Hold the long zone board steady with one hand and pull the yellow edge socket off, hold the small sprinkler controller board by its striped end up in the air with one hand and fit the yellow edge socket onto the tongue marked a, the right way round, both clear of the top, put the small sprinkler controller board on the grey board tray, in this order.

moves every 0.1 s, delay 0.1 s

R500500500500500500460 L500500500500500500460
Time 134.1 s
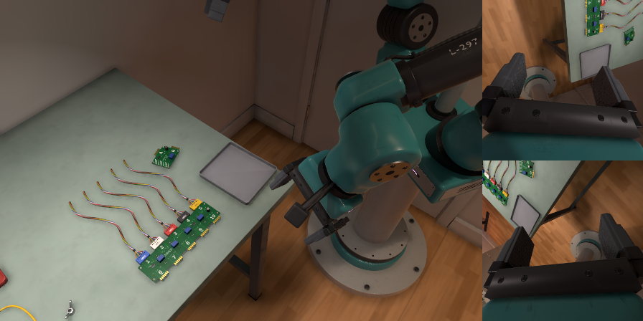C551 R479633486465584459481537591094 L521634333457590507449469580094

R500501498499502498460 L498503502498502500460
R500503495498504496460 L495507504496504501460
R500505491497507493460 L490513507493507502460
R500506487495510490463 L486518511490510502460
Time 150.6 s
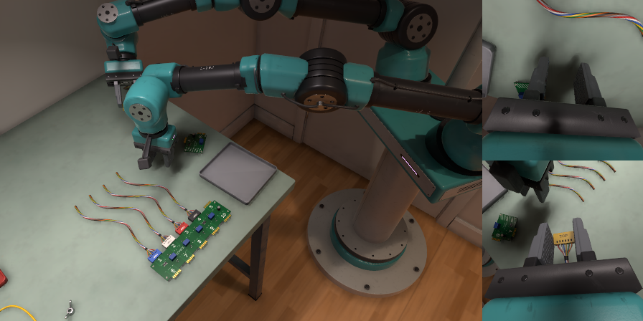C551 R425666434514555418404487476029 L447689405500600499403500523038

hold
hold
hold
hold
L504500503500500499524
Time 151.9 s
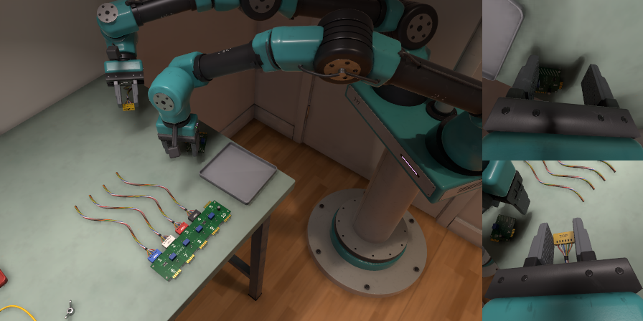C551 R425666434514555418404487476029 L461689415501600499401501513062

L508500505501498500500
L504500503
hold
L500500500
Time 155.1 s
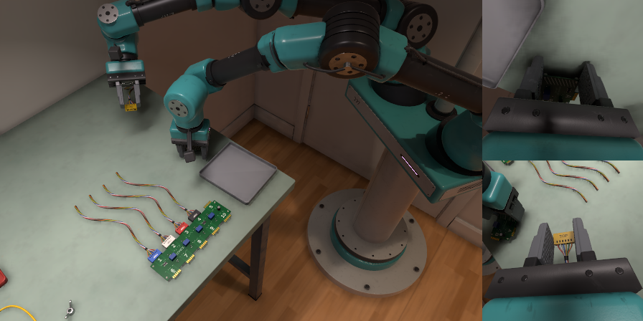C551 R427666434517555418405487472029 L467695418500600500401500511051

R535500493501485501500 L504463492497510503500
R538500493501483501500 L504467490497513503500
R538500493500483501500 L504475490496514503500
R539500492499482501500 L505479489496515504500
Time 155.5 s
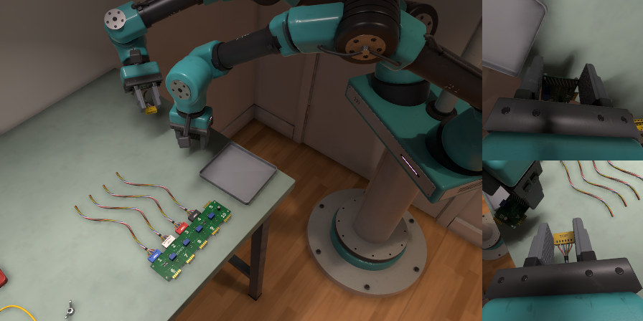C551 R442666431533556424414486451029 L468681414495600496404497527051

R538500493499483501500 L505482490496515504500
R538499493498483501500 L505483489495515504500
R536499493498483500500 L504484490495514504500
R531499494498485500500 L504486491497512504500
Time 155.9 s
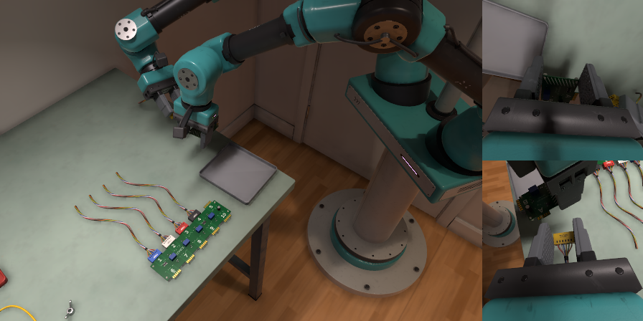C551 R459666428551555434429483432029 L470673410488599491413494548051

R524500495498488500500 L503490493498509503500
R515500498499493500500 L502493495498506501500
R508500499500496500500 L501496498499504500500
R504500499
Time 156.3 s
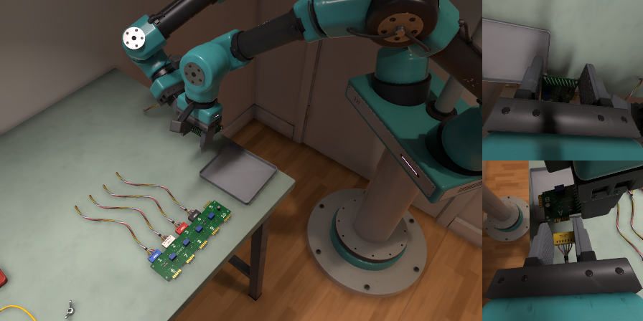C551 R468665426560554441440481422029 L471669407483598489420493559051

R501500499
hold
hold
R502499498500499501500
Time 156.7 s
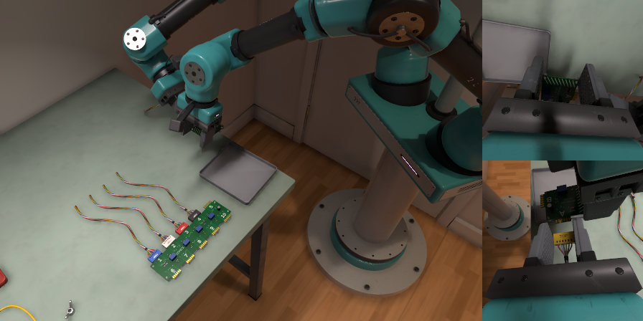C551 R469665426561554441441482422029 L471669407483598489420493560051

R504498496500498502500
R505499496
R505500497
R504500497
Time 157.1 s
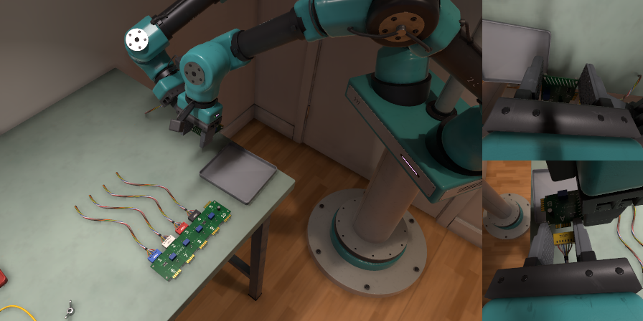C551 R470665425561555442442480421029 L471669407483598489420493560051

R502500498
R501501499
hold
hold
hold
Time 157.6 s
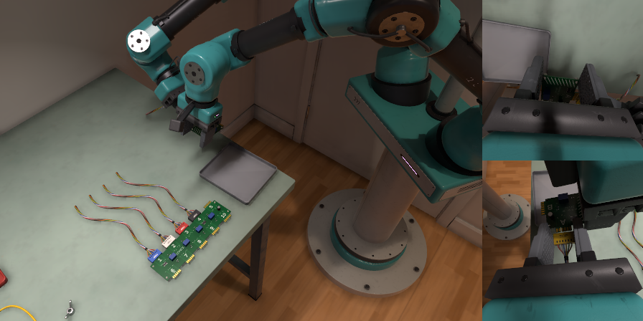C551 R471665424561555442442480421029 L471669407483598489420493560051

R501500499
R502500498
R502500498
R503500498
R505500496500501499500
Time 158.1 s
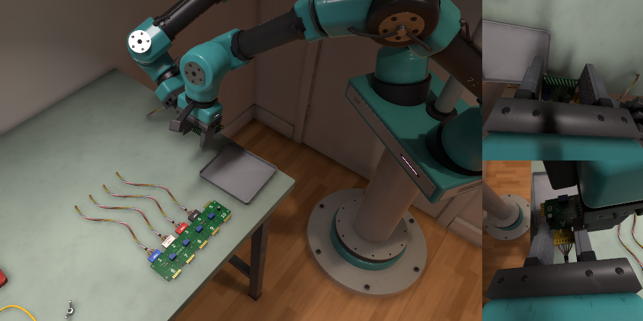C551 R472665423560555442442480421029 L471669407483598489420493560051

R506501495500502499500
R507501494499502499500
R509501493499502499500 L498499501500499501500
R510500493
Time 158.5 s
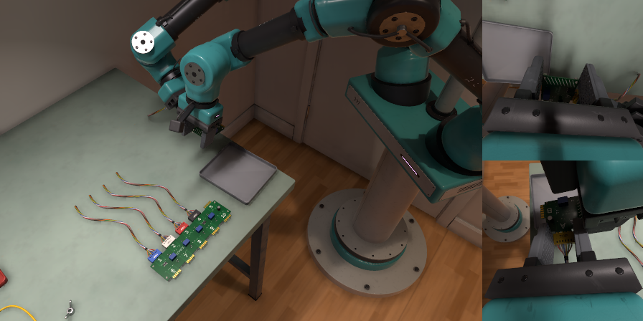C551 R473666422559555440440481423029 L472669406484598489421494561051

R510500492499501499500
hold
R505501495
R502501498
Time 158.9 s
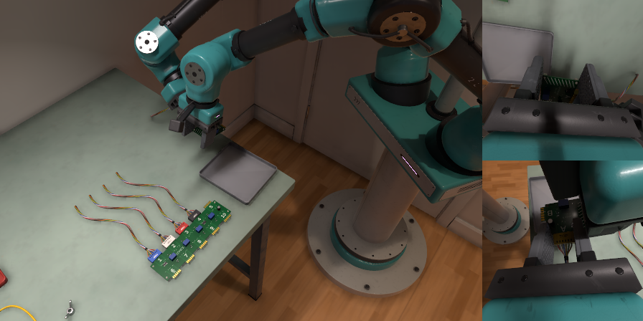C551 R475665421557555439438480424029 L472669406484598489422494562051

R499500500499498499500
R496500502499497499500
R496500502500498499500
R497500502
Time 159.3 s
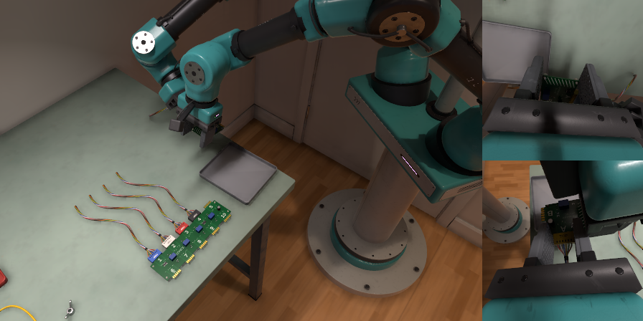C551 R474665422560554441440480422029 L471669407483598489420493560051

hold
hold
hold
R499500500500500501510
R499500500500500501505
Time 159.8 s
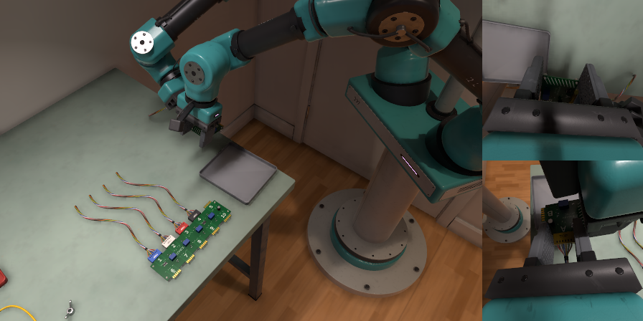C551 R473665422560554441440481422029 L471669407483598489420493560051

R500500500
R499499501
R494494506
R489487514500500499500
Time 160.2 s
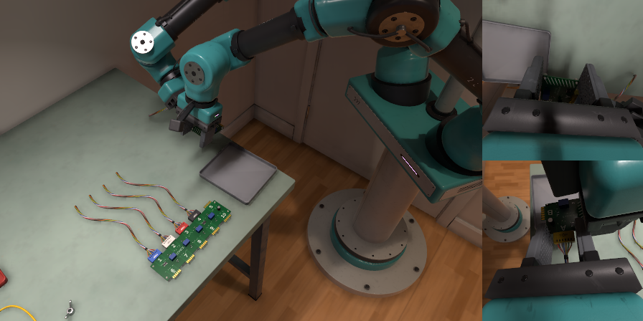C551 R473665422560554441441480422034 L471669407483598489420493560051

R488479524500501499500
R490474532500502499500 L501501499
R495472535500502500500 L509504496501501499500
R500473536501503500500 L518508490502503498500
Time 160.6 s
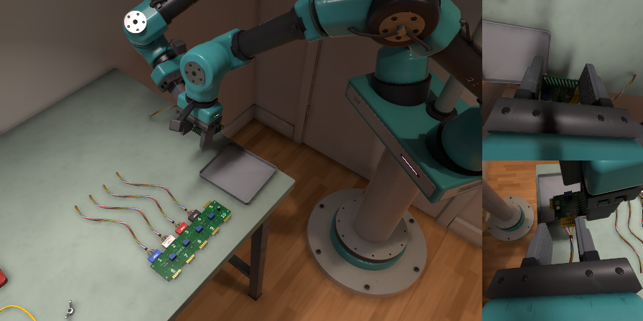C551 R469657432559554440439481423034 L471669407483598489420493560051

R504476532501503499500 L529513484503504496500
R505483524500502499500 L536519480504505495500
R504489516 L537526480505504493500
R502494509500501500500 L532530483504503492500
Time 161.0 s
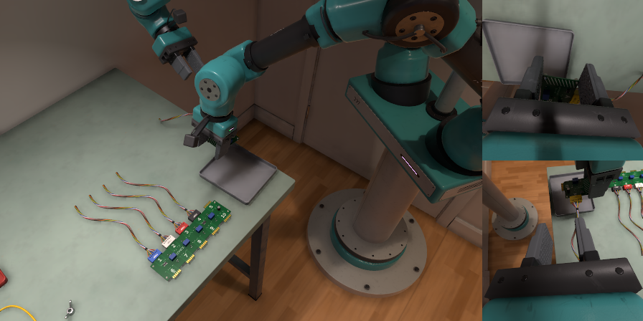C551 R469647445557554438436482425034 L483674401487599494423494564051

R500498503 L522530488503502492500
R500499501 L514526492501500493500
L507519496500499495500
R500500500 L504511498500500497500
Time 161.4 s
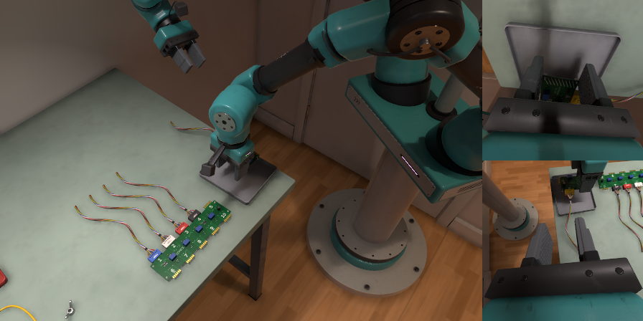C551 R470645448556554437435482426034 L493687395498600499425499566051

hold
L500501500
hold
hold
L500506500
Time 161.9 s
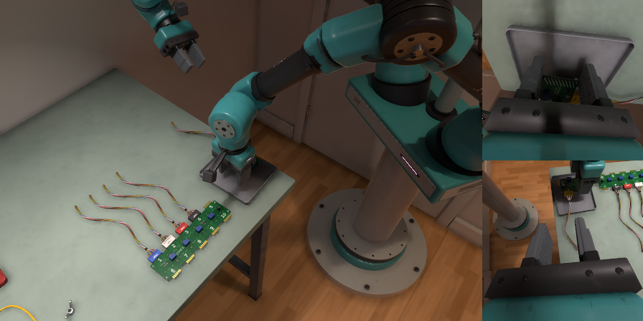C551 R470645448557554438435482426034 L494690395501600499425501566051

L500512500
L500514500
L500512501
L500510501
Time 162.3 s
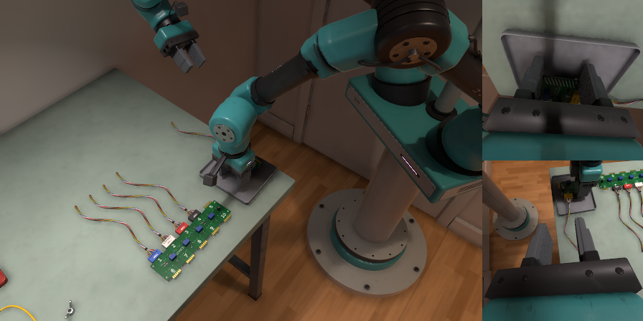C551 R470645448557554438435482426034 L495694395501600499425501566051

L500507500
hold
hold
hold
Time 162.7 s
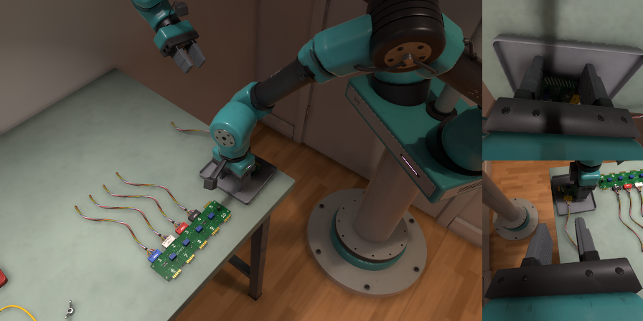C551 R470645448557554438435482426034 L494697395501600499425501566051

L500501500500500500512
hold
hold
L500500500
hold
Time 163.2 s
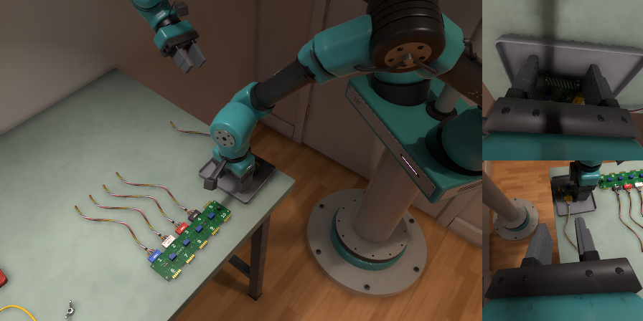C551 R470645448557554438435482426034 L494697395501600500425501566063

hold
L500495500
L500487500
L502476500
L506467500
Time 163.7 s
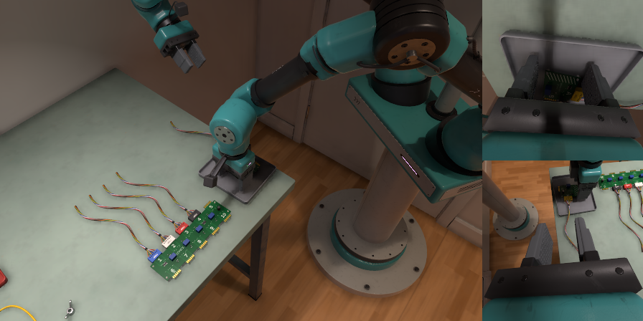C551 R470645448557554438435482426034 L495693395501600499425501566063

L512463501
L519465501
L521470501
L521478501
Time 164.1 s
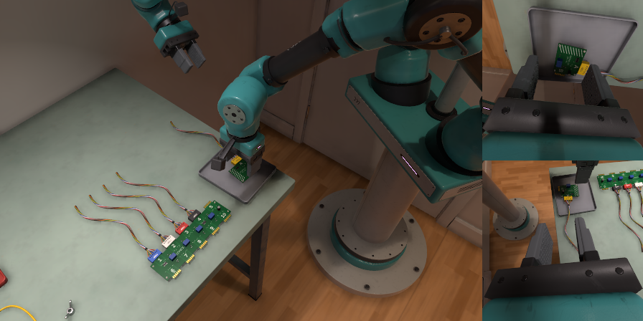C551 R470645448557554438435482426034 L501678395500600499425501566063

L516486501
L510492501
L505496500
hold
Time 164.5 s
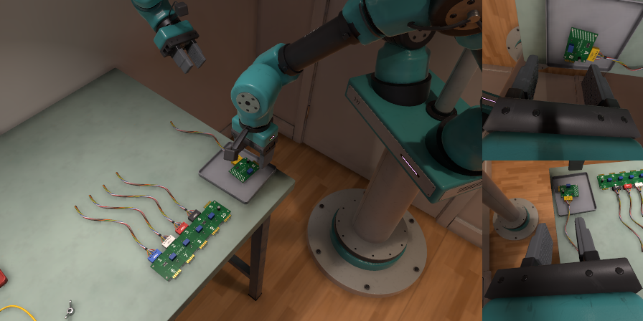C551 R470645448557554438435482426034 L507672396501600499425501566063

L501500500
hold
hold
hold
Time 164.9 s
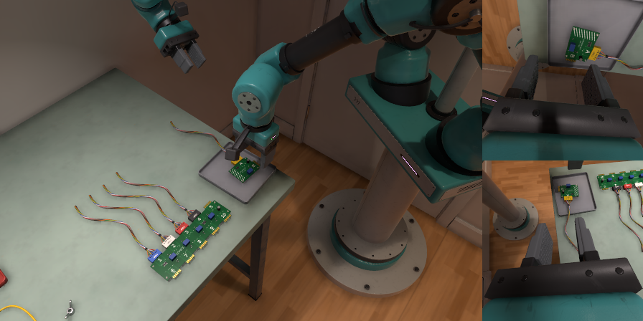C551 R470645448557554438435482426034 L507672396501600499425501566063

hold
hold
hold
hold
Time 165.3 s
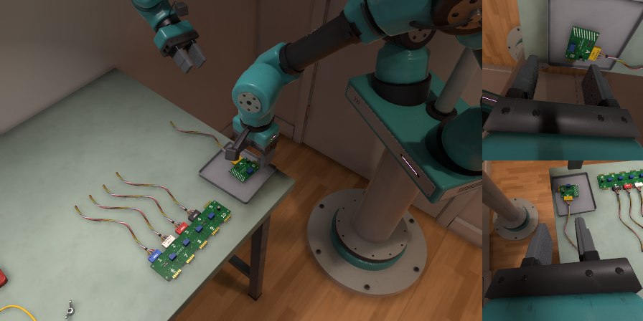C551 R470645448557554438435482426034 L507672396501600499425501566063

done
